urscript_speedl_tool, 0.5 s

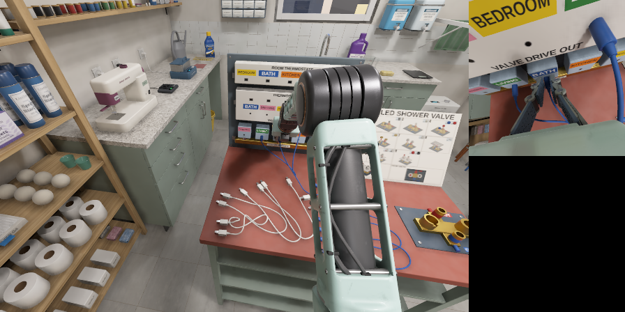R 208 512 739, 10 77 63, 99 0 -15, 16. Base. Camera 637, 0 64 77, 100 0 0

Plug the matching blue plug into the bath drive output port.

speedl(in_tool([0.001, 0.000, -0.072, 0.00, 0.00, 0.00]), a=5)
rq_move(213)
set_base([0.000, 0.000, 0.000])
